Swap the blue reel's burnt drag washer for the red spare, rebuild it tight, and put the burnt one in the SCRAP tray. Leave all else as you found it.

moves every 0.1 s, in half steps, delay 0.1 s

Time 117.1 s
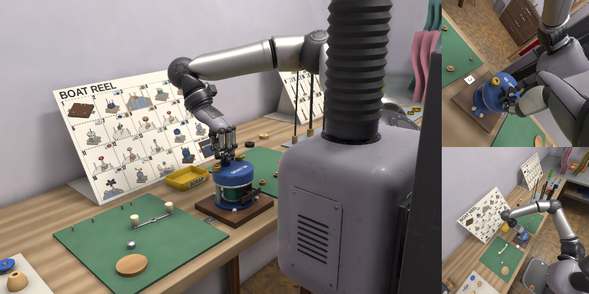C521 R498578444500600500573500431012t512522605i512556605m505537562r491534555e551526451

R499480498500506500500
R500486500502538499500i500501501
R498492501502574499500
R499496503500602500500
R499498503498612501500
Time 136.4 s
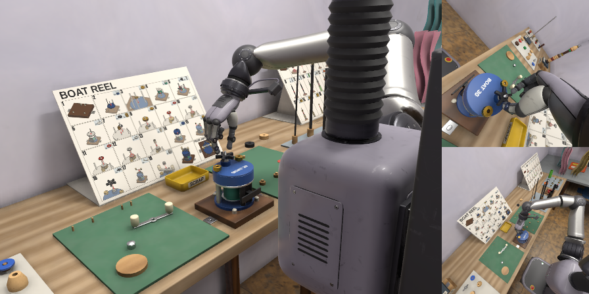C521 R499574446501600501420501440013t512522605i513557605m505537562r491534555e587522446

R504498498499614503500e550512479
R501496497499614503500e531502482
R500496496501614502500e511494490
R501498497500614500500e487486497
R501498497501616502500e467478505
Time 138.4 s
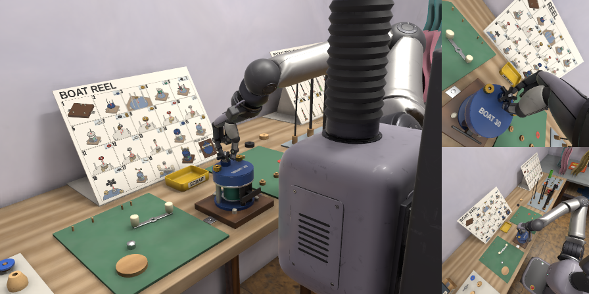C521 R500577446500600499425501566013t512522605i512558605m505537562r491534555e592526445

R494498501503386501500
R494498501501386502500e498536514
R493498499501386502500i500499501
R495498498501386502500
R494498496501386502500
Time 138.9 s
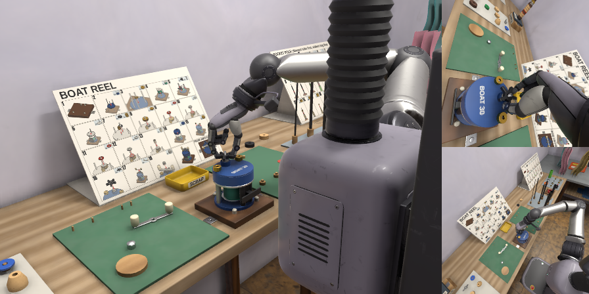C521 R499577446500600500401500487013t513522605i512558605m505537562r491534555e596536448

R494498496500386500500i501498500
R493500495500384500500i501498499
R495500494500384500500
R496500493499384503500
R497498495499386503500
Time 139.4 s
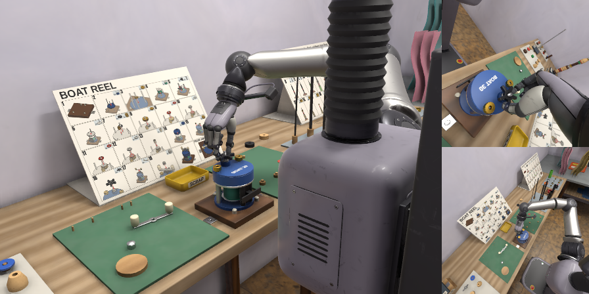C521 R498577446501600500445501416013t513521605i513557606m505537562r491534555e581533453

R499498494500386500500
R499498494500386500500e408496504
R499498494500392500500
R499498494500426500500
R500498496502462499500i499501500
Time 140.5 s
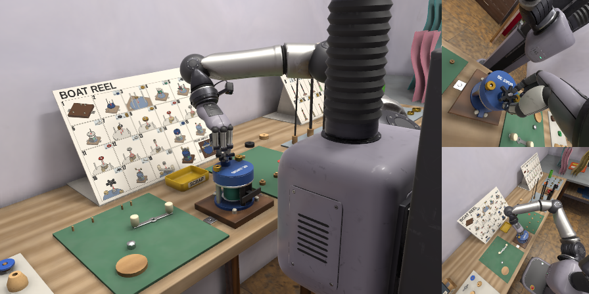C521 R498577444500600500543500410013t512522605i512557605m505537562r491534555e558531454

R499498498500528500500t500505500
R499498498500526500500t500501500i500498500
Rt501505498i501494498m500500499r500500499
Rt501508497i502491497m500500497r500500497
hold
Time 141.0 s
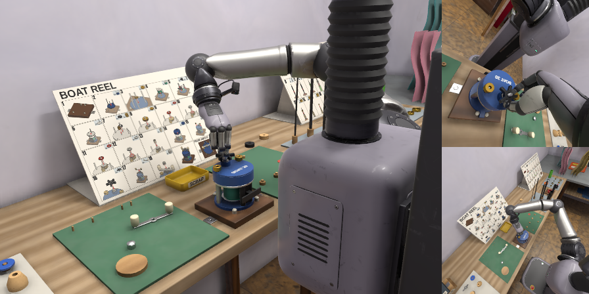C521 R498577445500600500530500405007t512526605i513554606m505537562r491534555e560531455

Rt500507498i501493498m500500497
Rt500504499i500495499m500500497r500500498
Rt500503499i500496499r500500498
Rt500503500m500500498r500501498
hold
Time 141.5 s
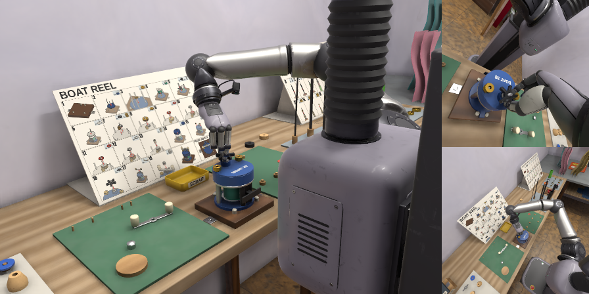C521 R498577445500600500530500405006t513527604i513554605m505537557r491534551e560531455

R499498498
R499494498
R499490498
R499486498
R499486498
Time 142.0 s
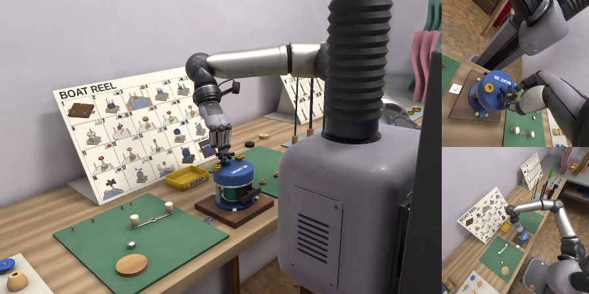C521 R498577445500600500530500405007t513526605i513554605m505537556r491535550e560531454

hold
hold
hold
hold
R499490498
R499484498
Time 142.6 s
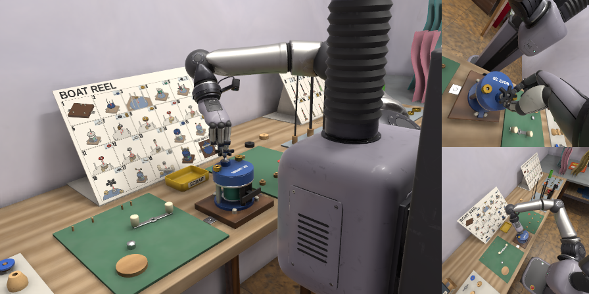C521 R498575445500600500530500405007t512526605i513554605m505537556r491535550e560531454

R499478498
R496476496500504500500
R475478490500528500500
R449484483500554500500e492496497
R420496475500572500500
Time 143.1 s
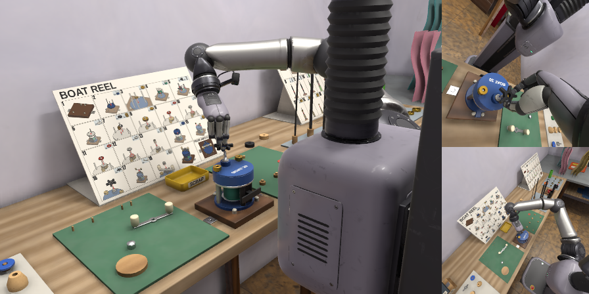C521 R497571444500600500525500403007t512526605i513554605m505537556r491535550e560529454

R400508470500578500500
R389518466500580500500t501505498i501495499
R386526466500582500500t501506498i501494499
R386532466500582500500t501507498i501493498m500500499r500500499
R386538466501582502500t501507498i501492498
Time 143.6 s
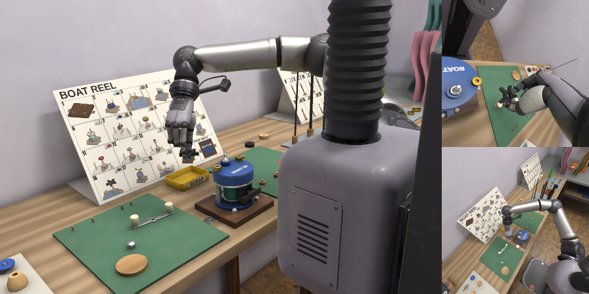C521 R476573438501600500469500405006t513526604i513554605m505537556r491535550e553527452

R389542466501582502500t501508498m500500498r500501498
R390548468501582502500i501492498
R394554468501582502500m500500498r500501498
R397560469501582502500m500501498
R410564472501582502500
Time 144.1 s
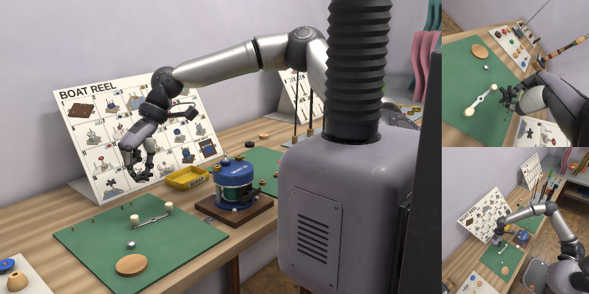C521 R452583431501600500420501440006t513527604i513553605m505537554r491536548e541523446

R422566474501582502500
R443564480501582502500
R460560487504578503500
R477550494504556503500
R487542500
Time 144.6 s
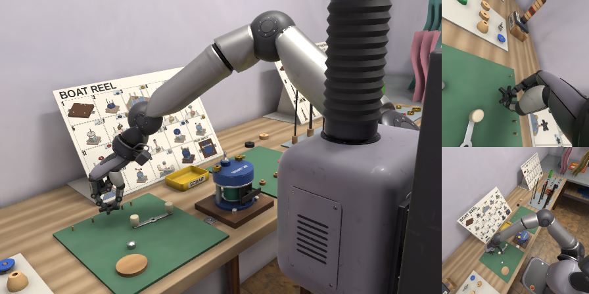C521 R436597426501600499400501497006t513527604i513553605m505538553r491536547e523514426

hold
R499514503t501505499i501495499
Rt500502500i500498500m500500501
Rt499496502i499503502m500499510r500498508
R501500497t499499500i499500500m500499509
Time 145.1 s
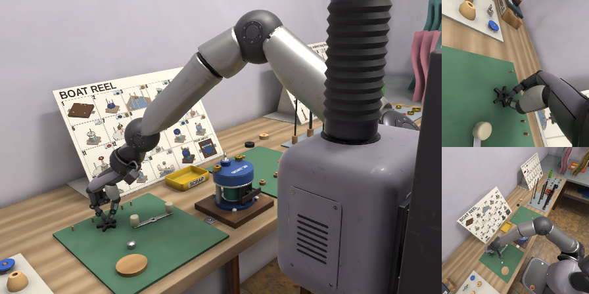C521 R435602426500600500400500510000t514533603i514547604m505538553r491536547e517514419

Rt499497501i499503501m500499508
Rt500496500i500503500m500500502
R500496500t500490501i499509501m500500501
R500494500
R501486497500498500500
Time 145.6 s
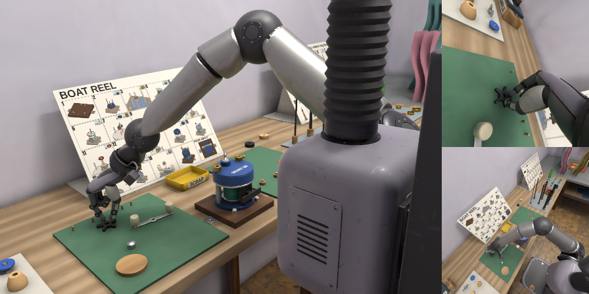C521 R435603426500600500400500510004t513527604i513551605m506536562r491534555e517514419

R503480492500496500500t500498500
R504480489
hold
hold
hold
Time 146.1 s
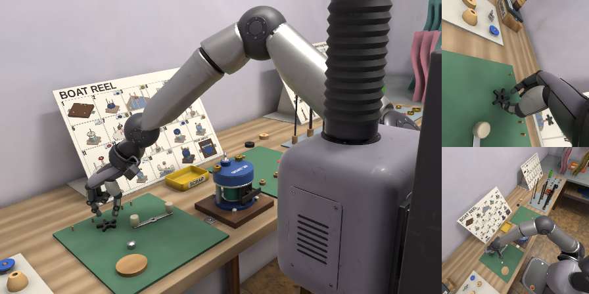C521 R435599425500600500400500508012t513522604i513557606m506537562r491534555e519512419

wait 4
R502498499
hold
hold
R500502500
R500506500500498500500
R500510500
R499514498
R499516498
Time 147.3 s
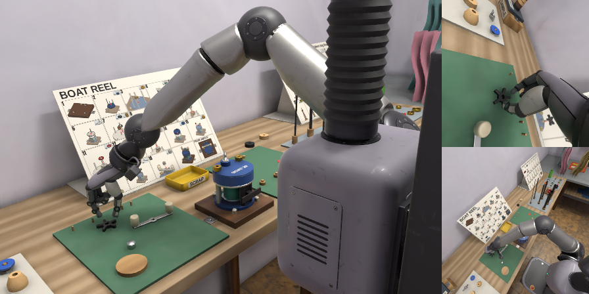C521 R435600425500600500400500507012t513522604i513557606m506537562r491534555e518513419

R499518498
R500516500
R502516499
hold
R501506497
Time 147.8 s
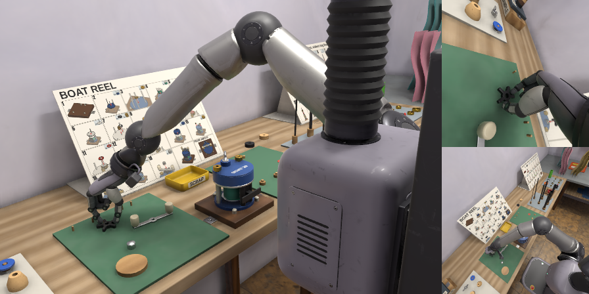C521 R435604425500600500400500507012t513522604i513557606m506537562r491534555e517515420

hold
hold
Rt500505500i501494500
hold
Rt500505500i501494500
Rt500501500
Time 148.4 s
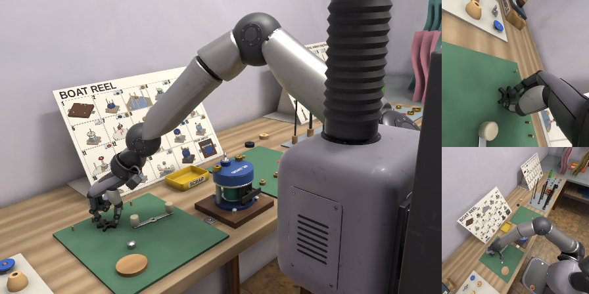C521 R435605425500600500400500507008t513525605i513554606m506537562r491534555e517515420

Rt500504499i501493498m500500499
Rt501508497i502488496m500500497r500500497
Ri501489496
Rt501510497i501490497m500500497
Rm500500497r500500498
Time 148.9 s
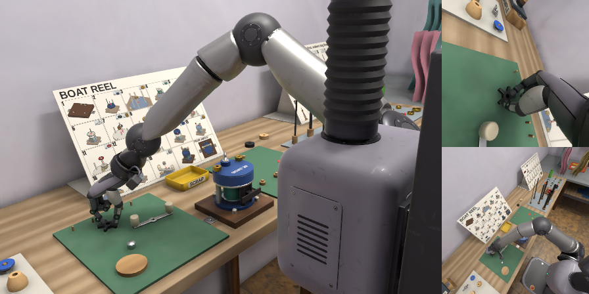C521 R435605425500600500400500507007t513525604i513551605m506537560r491534553e517515420

Rr500500498
Rm500500497r500500498
hold
Rm500500497r500501498
hold
R500496500
R500492500m500501498r500501498
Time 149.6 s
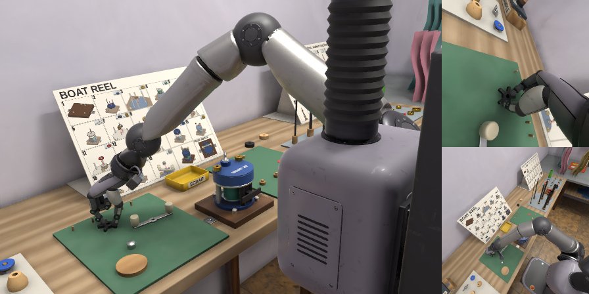C521 R435605425500600500400500507006t513525604i513551606m506537555r491535549e517515420

R500486500
R499482498
R498484501500502500500
R498494505500504500500
R496500506500504500500
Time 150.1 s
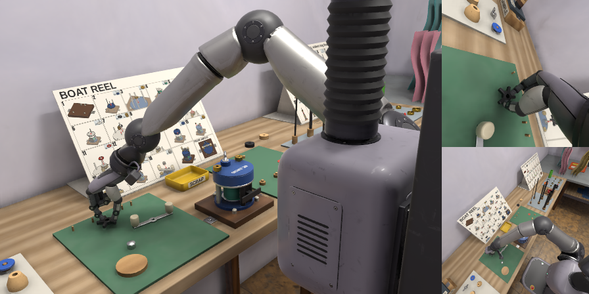C521 R435602425500600500400500507007t513525604i513551606m506538553r491536547e517514420

hold
hold
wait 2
R502502499
R502506499
R502510499500502500500
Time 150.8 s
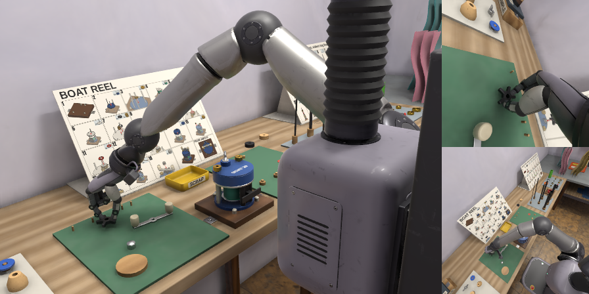C521 R434603426500600500400500509007t513525604i513551606m506538553r491536547e517514419

R500512500
R500512500
R500510500
R500498500
R502498499
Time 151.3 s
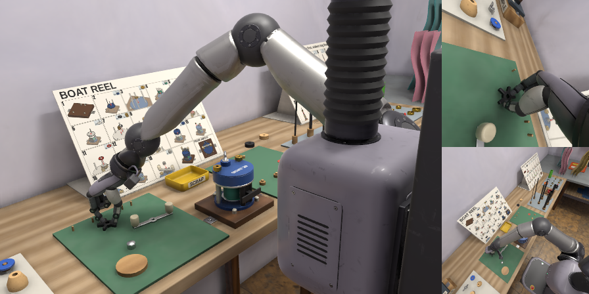C521 R434605426500600500400500510007t513525604i513551606m506538553r491536547e516515419

hold
hold
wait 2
Rt500509498i501492498
Rt500504499i500496499
Rt500499500i500500499
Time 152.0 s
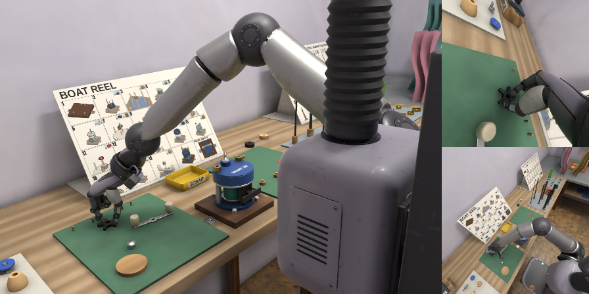C521 R435605426500600500400500510007t513525604i513551606m506538553r491536547e516515419

Rt500498500i500501500
Rt501497500i500503500
Rt501496500i500504500
Rt500495500i500507500m500499502r500499502
Rt500498500i500505500m500498504r500499504
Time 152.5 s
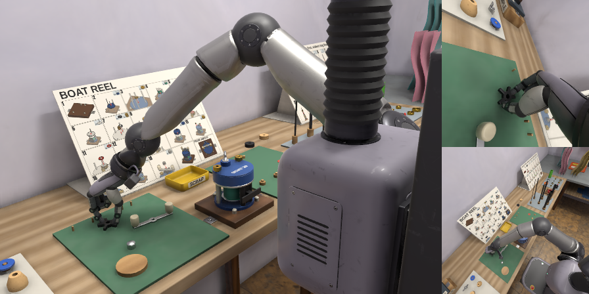C521 R435605426500600500400500510012t513522604i513554606m506538553r491536547e516515419

Rm500498506r500499504
Rm500499506r500499505
Rm499500505r500499504
R500492500i500499500m499501504r500499504
R500482500m500500502
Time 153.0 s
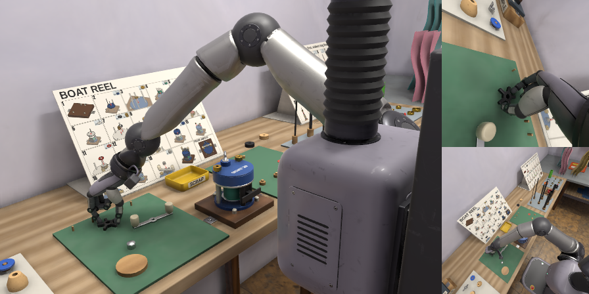C521 R435605426500600500400500510015t513520604i513559606m506536560r491534553e516515419

R499472498m500501501
R501468497
R504456498500506500500
R507438501500518500500
R521418505500528500500
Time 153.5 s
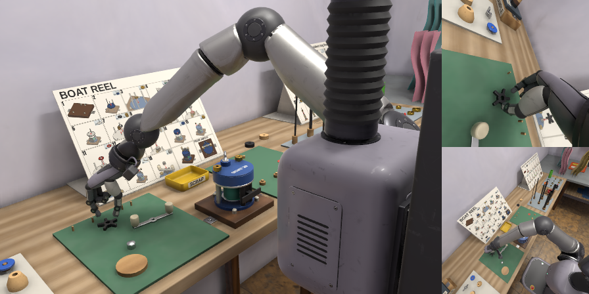C521 R435599426500600500401500511015t513520604i513559606m505537562r491534556e518512418

R538404510500534500500
R561402519500534500500
R579410523500534500500
R595424528500534500500
R604438533499536498500
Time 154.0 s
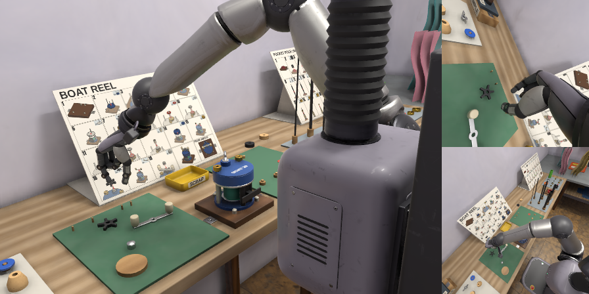C521 R444580429500600500406500533015t513520604i513559606m505537562r491534556e529499407

R600456530499532498500
R585470527499526498500
R572480522501522497500e555480490
R566486520501520497500e569488530
R573488521499522498500e593496574
